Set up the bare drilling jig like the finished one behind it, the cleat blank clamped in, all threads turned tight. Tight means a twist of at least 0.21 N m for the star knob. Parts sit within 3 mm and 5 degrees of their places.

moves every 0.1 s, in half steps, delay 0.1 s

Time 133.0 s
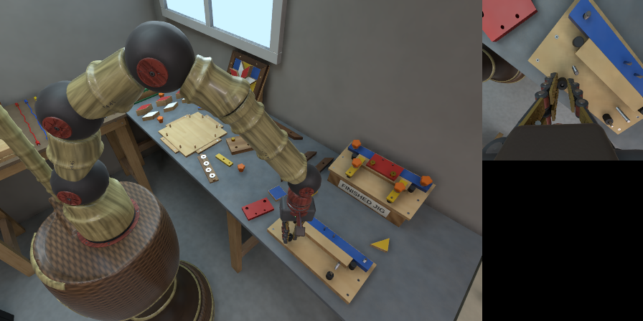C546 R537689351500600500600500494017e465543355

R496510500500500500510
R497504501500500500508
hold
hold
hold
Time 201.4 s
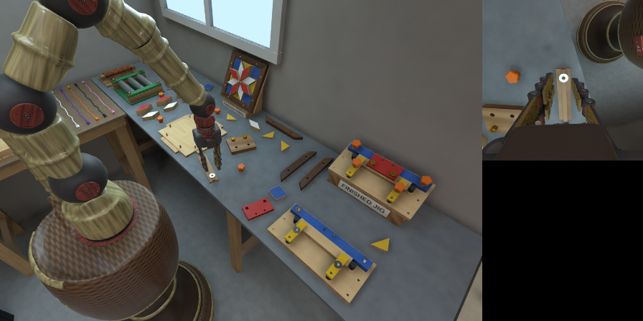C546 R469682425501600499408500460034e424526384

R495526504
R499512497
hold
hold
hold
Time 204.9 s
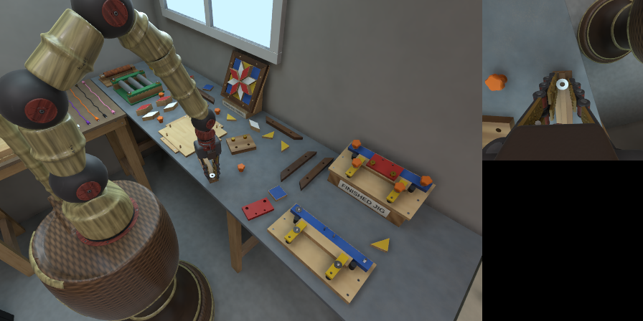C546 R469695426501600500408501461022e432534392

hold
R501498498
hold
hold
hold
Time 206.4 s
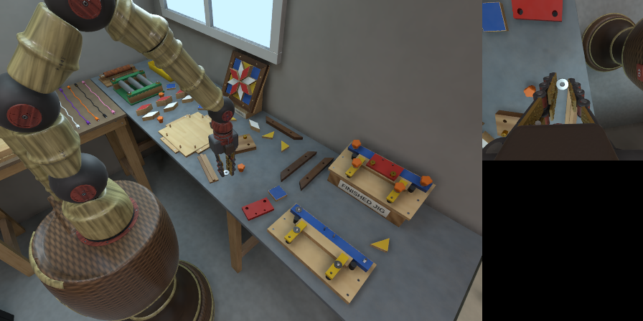C546 R487677412499600501414500450021e430526379

R590500428499472497500
R590500428497470496500
R590498428497466496500
R590498428496464498500
R592498428498462499500
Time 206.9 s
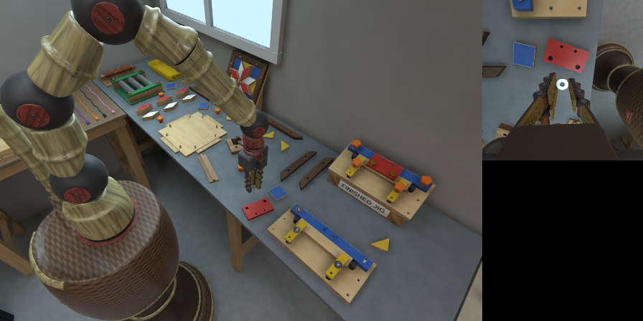C546 R509677395499600501428500430021e442530374

R589500429499460497500
R589500429499460497500
R589498429497460496500
R586498430496460498500
R586498430498460499500
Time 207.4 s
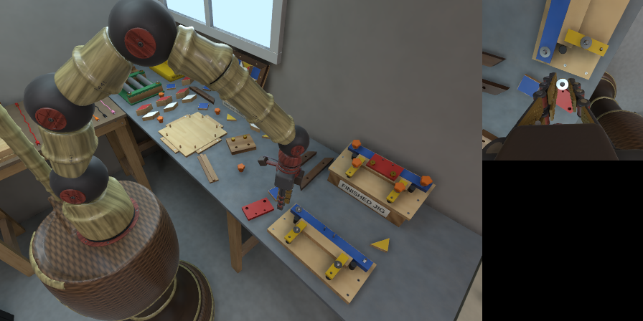C546 R533677376499600501457501410021e457537366

R588498431499462497500
R588498431499462497500
R586498430499464497500
R586498430499468497500
R586498430497472496500
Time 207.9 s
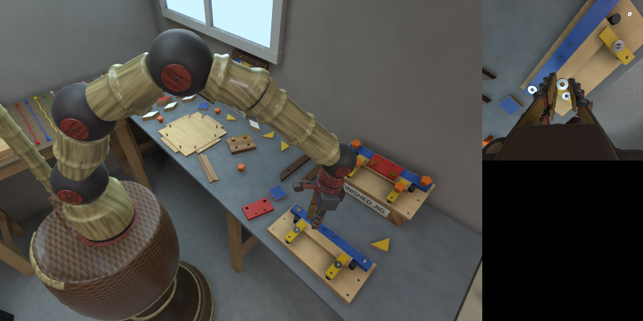C546 R559678356499600501494501400021e472547358

R588496431497474496500
R585496432499478497500
R583496433498482499500
R575498438498486499500
R566502447499488497500
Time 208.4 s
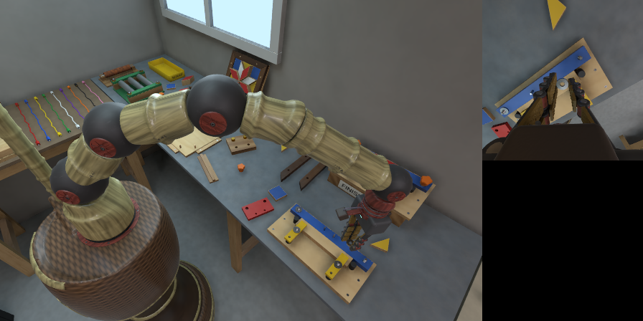C546 R583678338499600500515501401021e487562349

R546512463
R528520476499496497500
R512524490
R501522498
hold
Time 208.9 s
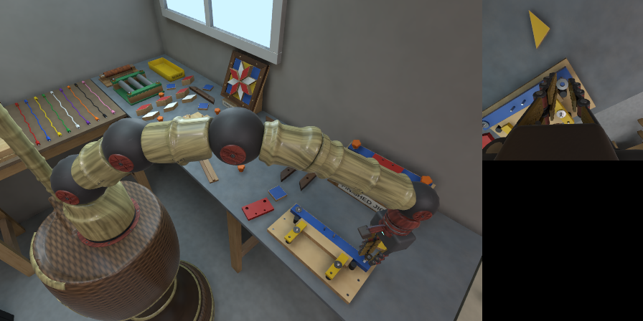C546 R593683330500600500520500402021e495576344

R495500502
R496496500
hold
hold
hold
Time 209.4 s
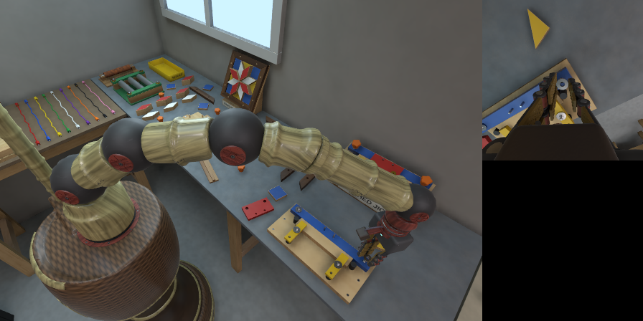C546 R592684330500600500520500402021e495577344

R495494502
R494494503
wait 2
R496496500
hold
R496498500
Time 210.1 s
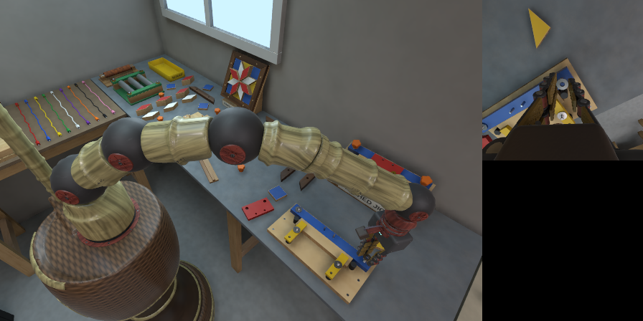C546 R592684330500600500520500402021e495576345

R496504500
R496510500
R498512499
R498508499
hold
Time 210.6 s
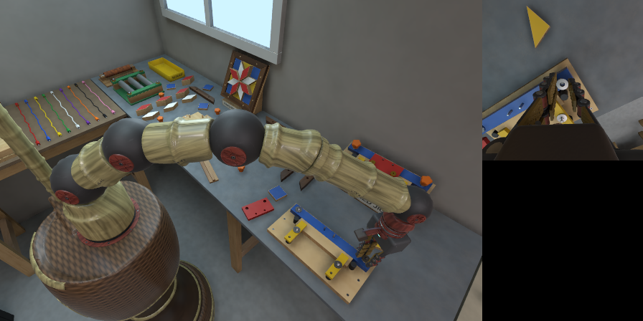C546 R592686330500600500520500402021e495577345

hold
hold
hold
R494498499
R496504500
R496506500
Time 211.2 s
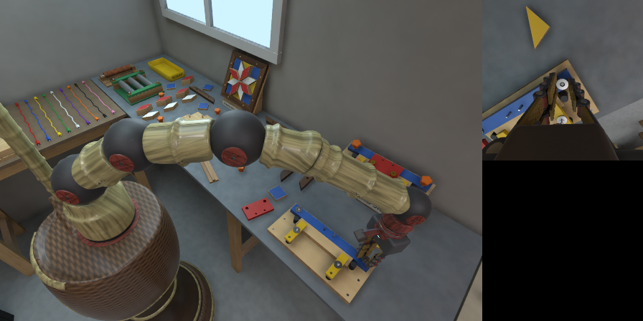C546 R592687330500600500520500402021e495578344

R496504500500500500510
R496500500500500500508
hold
hold
hold
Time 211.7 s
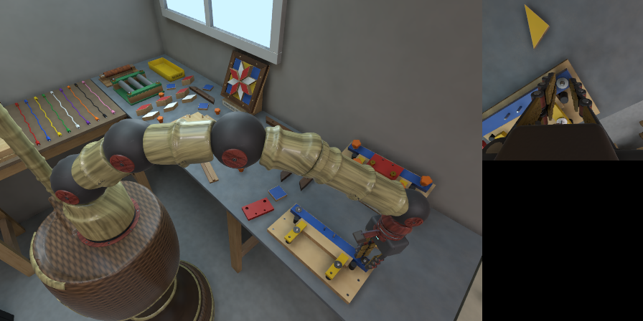C546 R592689330500600500520500402026e495578344

hold
hold
hold
R496482500
R496466500500500500512
R495448502
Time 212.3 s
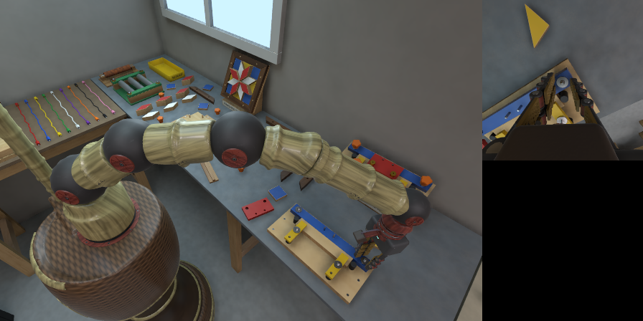C546 R592687330500600500520500402030e495578344

R488444510
R473452529500498500500
R457468547500494500500
R439484565500492500500
R429490576500492500500
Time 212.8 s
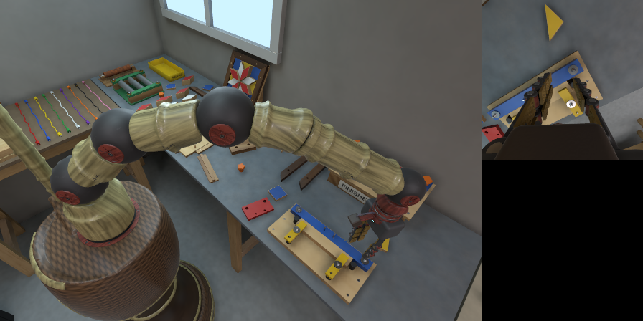C546 R586677338500600500522500403042e490567348

R425494583500490500500
R425496583500488500500
R425496583501484503500
R426496581501482503500
R426496581502480501500
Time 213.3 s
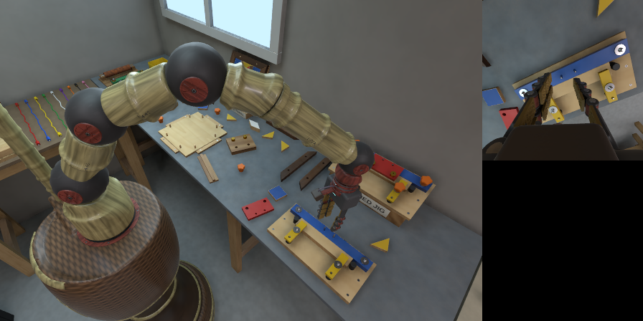C546 R566677360500600500534500406042e478552358

R425496583502478501500
R425496583502476501500
R425496583499474502500
R426496581499472502500
R426496581502470501500
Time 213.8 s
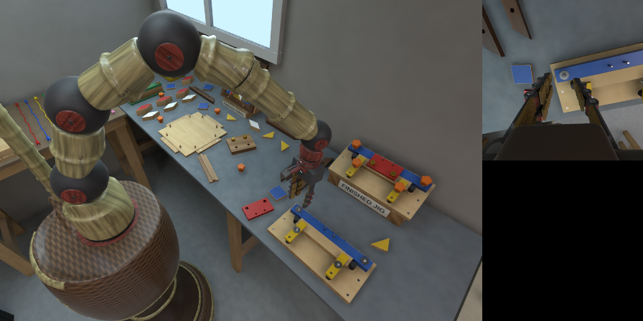C546 R547677382501600499553499415042e466543369

R425496583502470501500
R425494583502472501500
R425496583502474501500
R426496581502476501500
R426496581501478503500
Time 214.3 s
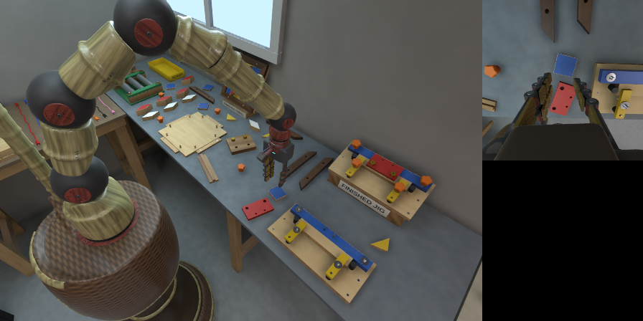C546 R530677402501600500572499430042e455537378

R425496583502480501500
R425498583502482501500
R426498581502484501500
R430506578502486501500
R437516573502488501500
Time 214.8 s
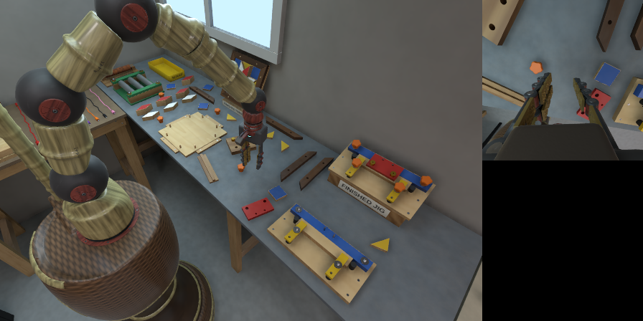C546 R510677423501600500583499444042e445534387

R452530554501492503500
R468540535501494503500
R484536517502496501500
R494524503
R496510498
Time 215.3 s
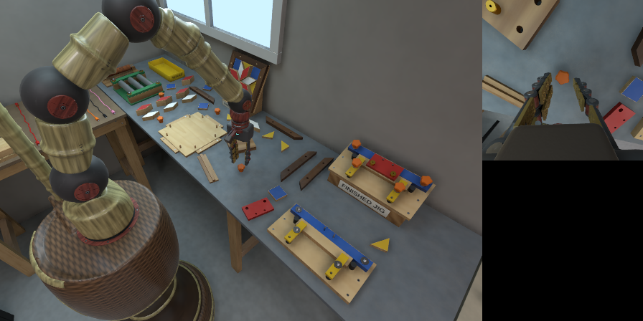C546 R499686437500600499587500451042e444537395

hold
hold
hold
R501498498500498500500
hold
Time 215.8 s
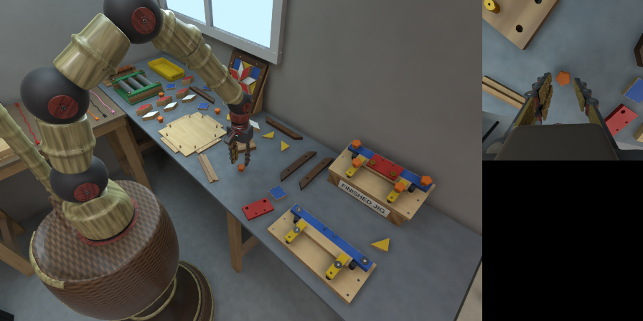C546 R499687437500600500587500451042e444538396

R499502497
R499512497
R501524498
R501530498
R501528498
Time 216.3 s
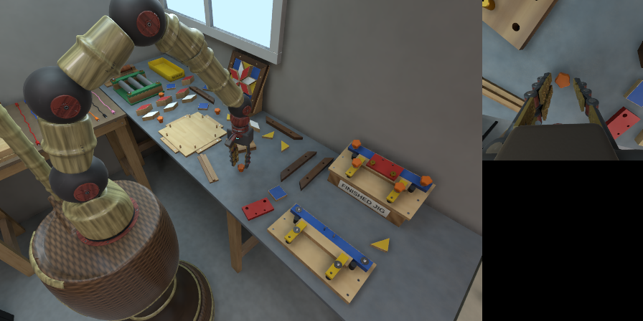C546 R499691437500600500588500452042e446540397

R501518498
R498510499
R498502499
hold
R499496497500502500477
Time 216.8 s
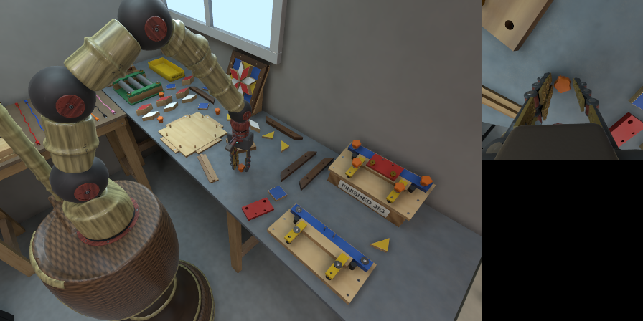C546 R500695437500600500588500452042e448543399

hold
hold
R500498500
hold
hold
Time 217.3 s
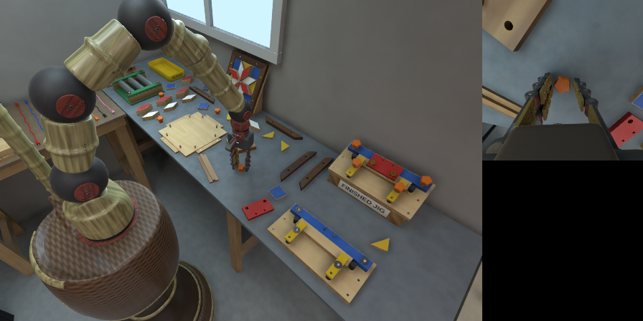C546 R500695437500600500587500451037e448543399

hold
hold
hold
hold
hold
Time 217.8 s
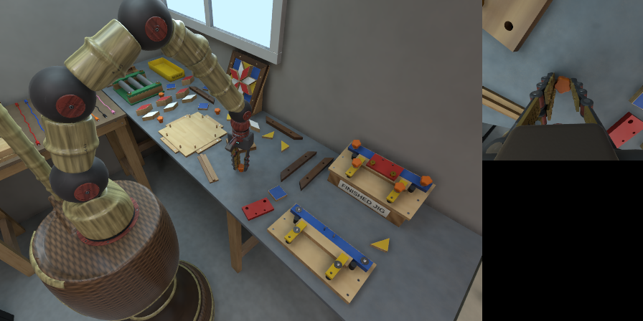C546 R500695437500600500587500451029e448543399

hold
hold
hold
R500498496
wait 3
R499482497
R499466497
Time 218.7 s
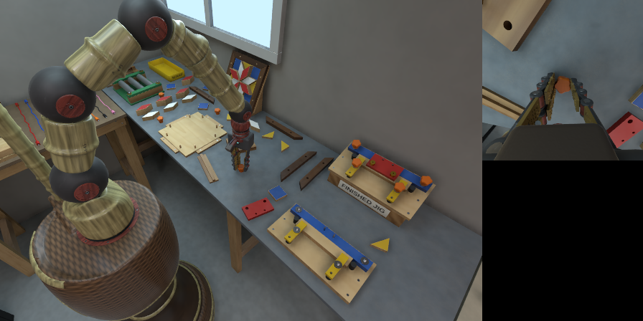C546 R500695436500600500587500451029e448543398

R501444498
R501430494500498500500
R513426484500492500500
R523434469500488500500
R542450450500482500500
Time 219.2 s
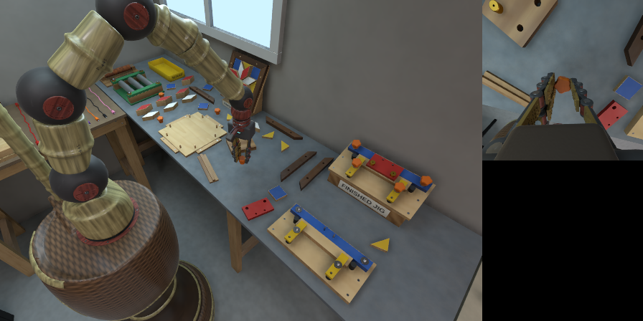C546 R501681435500600500589500454029e443535393

R558466433500476500500
R568484423500468500500
R570492419498464499500
R571498417496464498500
R571498417496464498500
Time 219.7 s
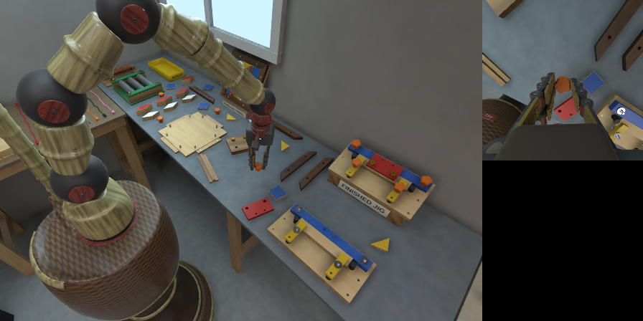C546 R518674416499600501598501480029e447533384

R569498416498462499500
R569496416499462497500
R569498416499462497500
R570498419499462497500
R569498421499464497500
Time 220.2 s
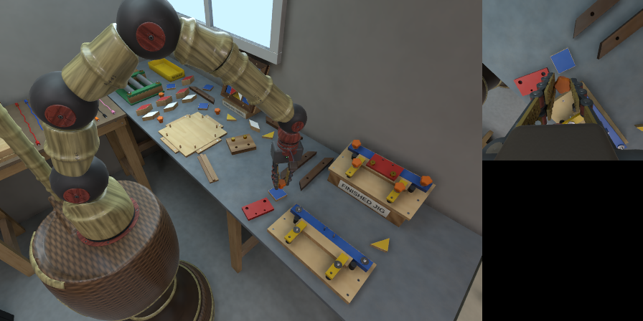C546 R537674394499600501599501514029e457537375

R567496420496464498500
R568496418496462498500
R570496419499462497500
R569498421499464497500
R567496420499464497500
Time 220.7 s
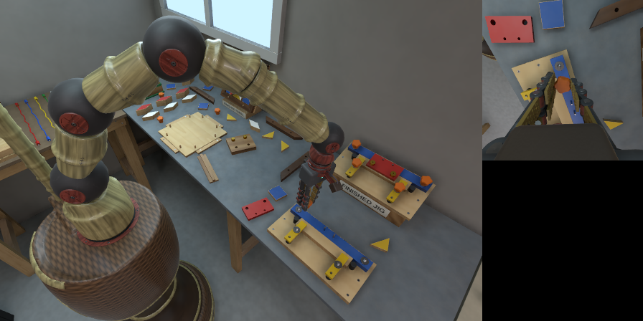C546 R556674372499600501588500547029e469544366

R567496420498462499500
R570496419499462497500
R568498418499464497500
R567496420499464497500
R567496420499464497500
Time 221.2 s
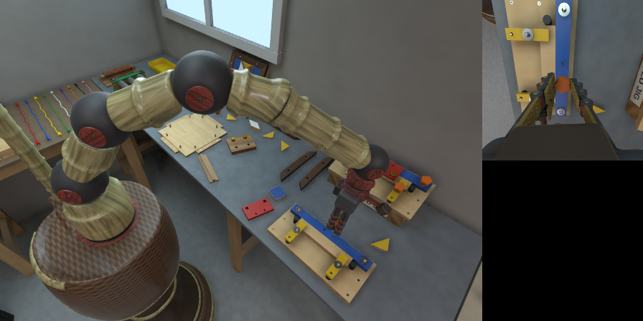C546 R575674351499600501568500574029e481555356

R565496423498466499500
R557498430498472499500
R549500442497478496500
R532510460499484497500
R517518475499492497500
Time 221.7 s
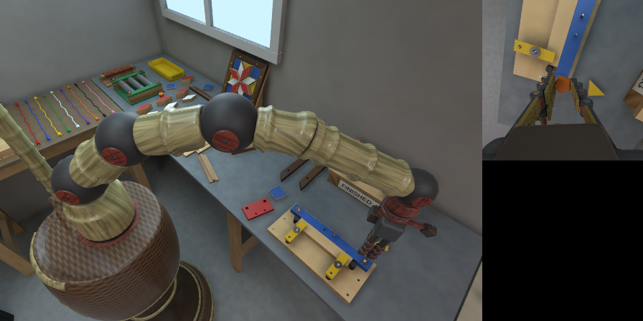C546 R591675332499600500546500589029e491570346

R506524489
R501520498
R497510501
hold
hold
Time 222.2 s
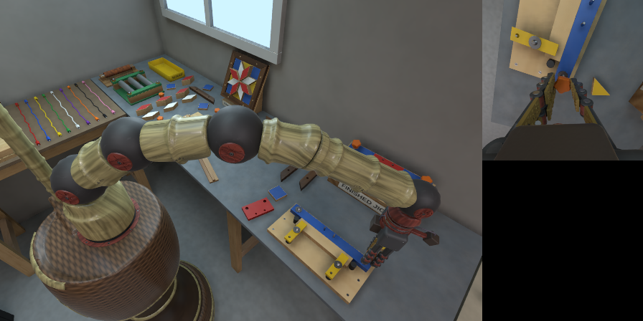C546 R593680330500600500544500590029e494575345

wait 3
R494496503
hold
hold
R497494501
hold
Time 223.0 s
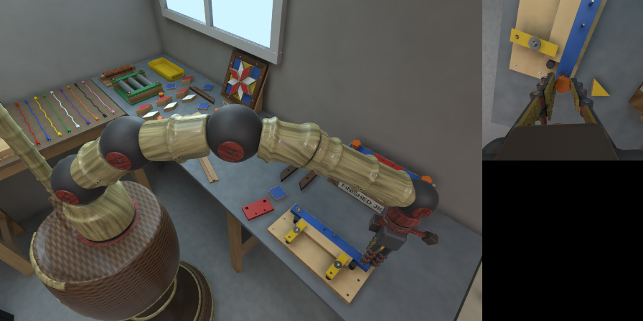C546 R592680330500600500544500590029e494575345

hold
R496500500
R496506500
R496508500
R496508500
R496506500
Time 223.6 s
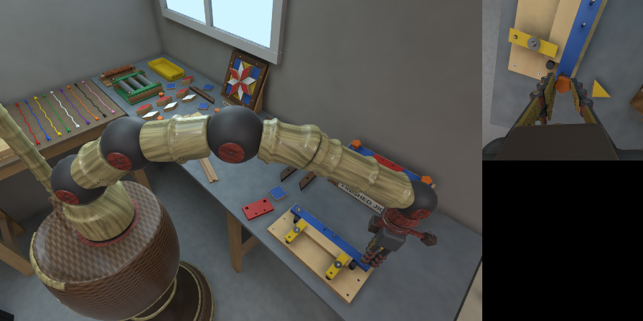C546 R592682331500600500544500590029e494575345

R498506499
R498506499
hold
hold
R498496499500544500500
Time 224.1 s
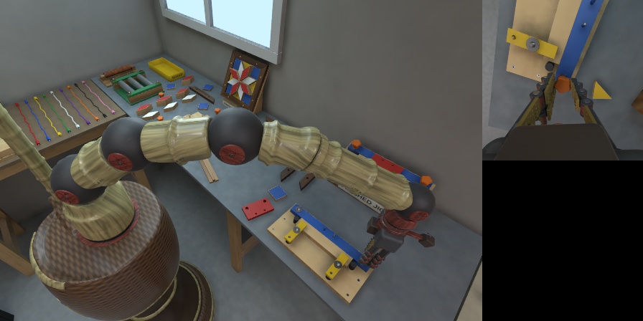C546 R592684331500600500544500590029e495576345

R498498499500588500500
R498498499500608500500
R498498499500610500500
R496498498503612499500
R496498498503612499500
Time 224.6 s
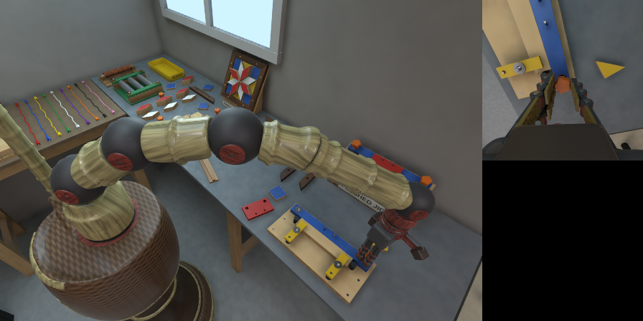C546 R592684331500600500592500540029e495577345

R496498498502612501500
R496498498500612500500
R496498498500612500500
R496498498502610501500
R496498498503610499500
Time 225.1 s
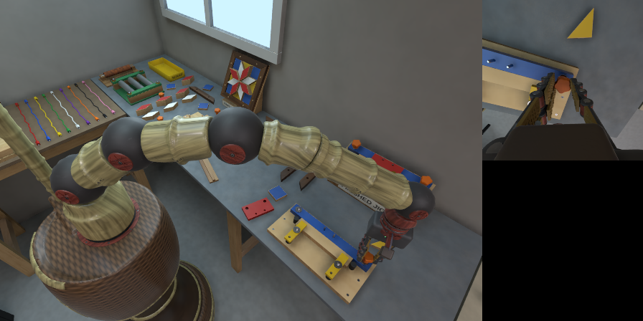C546 R592684331500600500582500443029e495576345

R495498497503612499500
R495498497502612501500
R495498497502610501500
R495498497502610501500
R495498497503610499500
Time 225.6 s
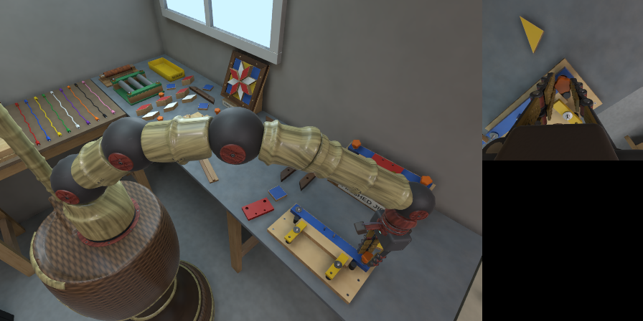C546 R592684331500600499495499400029e495576345

R495498497503610499500
R495498497503612499500
R494498499503612499500
R494498499503610499500
R494498499503610499500
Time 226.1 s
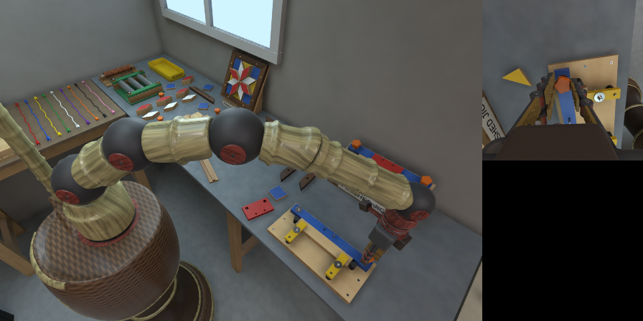C546 R592684330500600499418499443029e495577345

R496498500503612499500
R496498500501612498500
R496496500501610498500
R496496500501608498500
R496496500500610500500
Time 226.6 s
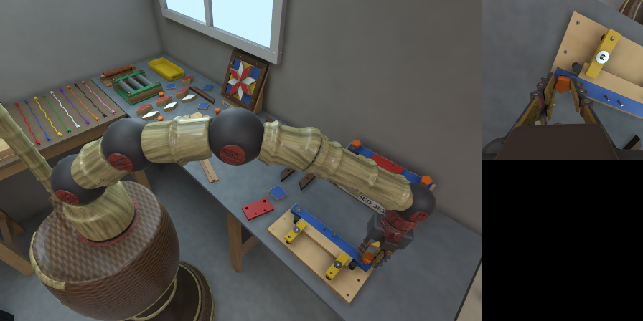C546 R592684330500600500412500548029e495576345

R496496500500610500500
R496498500500602500510
R496498500500564500500
R496496500501524498500
hold
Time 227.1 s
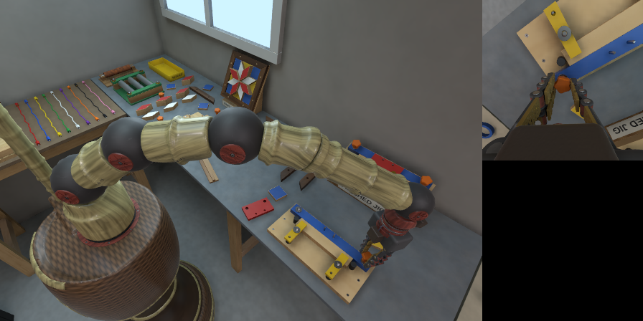C546 R592684331500600500481500598029e495576345

R496496498500500500500
hold
R499496502500492500500
R496496503500456500500
R497496501500416500500
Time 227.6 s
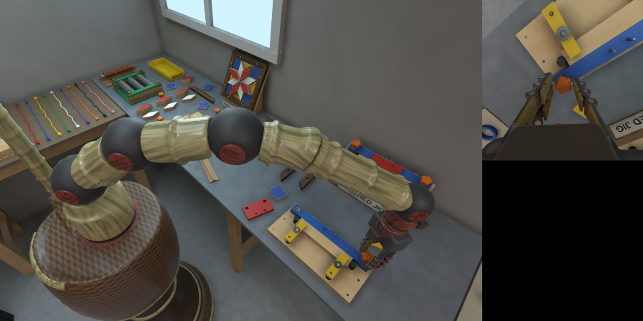C546 R592684330500600500481500598039e495576345

R496494500500396500500
R496496500500392500500
R496496500498390499500
R497496501498390499500
R497496501500392500500
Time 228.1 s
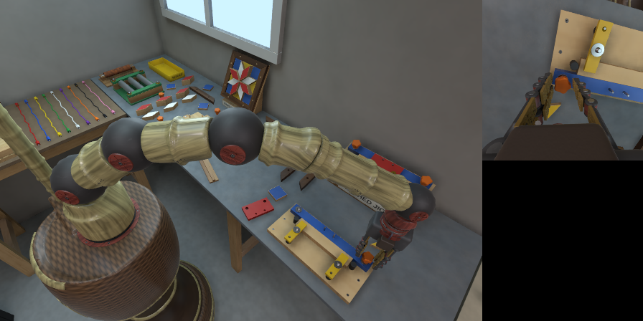C546 R592684330500600500411500546039e495576345

R498496499500392500500
R496496498500392500500
R496496500498392499500
R496496500498392499500
R497496501500392500500
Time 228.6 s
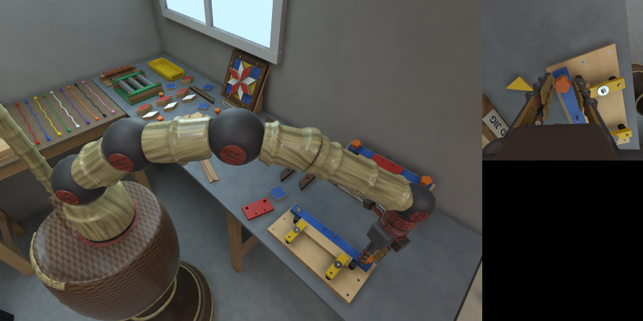C546 R592684330500600500413500451039e495576345

R498496499500390500500
R496496498500390500500
R496496500498392499500
R497494501498392499500
R496496503500392500500
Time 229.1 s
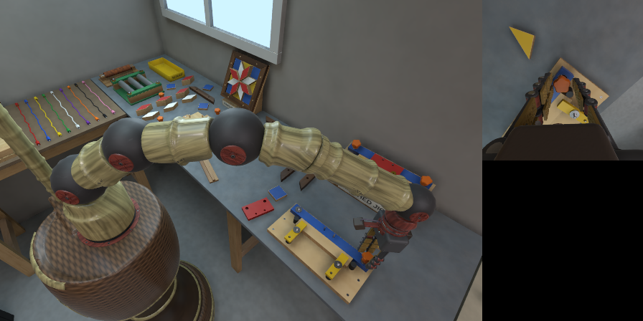C546 R592684330500600500485500401039e495576345

R497496501500392500500
R496496498498392499500
R496494498499390497500
R496496500500390500500
R496496500500392500500
